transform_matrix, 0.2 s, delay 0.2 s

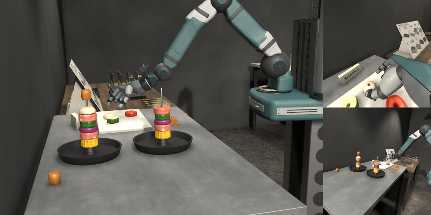R 710 32 913, 56 54 -64, 69 -72 0, 37, tips 15 11 125, 15 82 126, 6 43 75. Base. Camera 536 1433 1200, -1 -98 -21, -100 2 -3
matrix: 0.461 0.692 0.556 0.710 0.439 -0.722 0.535 0.032 0.772 -0.003 -0.636 0.913; gripper: 0.037; thumb: 0.015 0.011 0.125; index: 0.015 0.082 0.126; middle: 0.006 0.043 0.075
base: 0.000 0.000 0.000

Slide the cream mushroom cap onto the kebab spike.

matrix: 0.457 0.698 0.551 0.719 0.443 -0.716 0.540 0.040 0.771 -0.003 -0.636 0.902; index: 0.015 0.083 0.126
